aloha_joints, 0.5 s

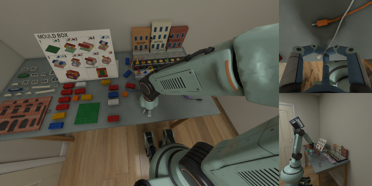R joints -28 -5 138 -9 37 158, 241 131 29, 0 0 -100, -55 -83 0, 7, tips 0 -13 133, 9 6 131, -10 7 132. Torso joints 139. Base. Camera 50 202 553, 49 -6 -87, -12 -99 0
[-0.485, -0.091, 2.410, -0.156, 0.653, 2.757, 0.05, 0.000, -0.013, 0.133, 0.009, 0.006, 0.131, -0.010, 0.007, 0.132, 0.139, 0.000, 0.000, 0.000]

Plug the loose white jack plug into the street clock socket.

[-0.433, -0.013, 2.409, -0.159, 0.571, 2.717, 0.05, 0.000, -0.011, 0.132, 0.009, 0.005, 0.131, -0.010, 0.005, 0.132, 0.139, 0.000, 0.000, 0.000]
